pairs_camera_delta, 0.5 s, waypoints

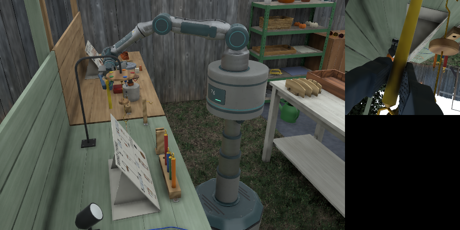R -345 -153 1565, 12 81 -57, 99 -7 10, 16. Base. Camera 1676, -2 -89 -45

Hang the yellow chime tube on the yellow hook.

position x=+19 y=+15 z=-1 rotation rx=+0.0 ry=-0.4 rz=-0.5 grip=-4 | base forward=+0 left=-1 turn_left=+0.0
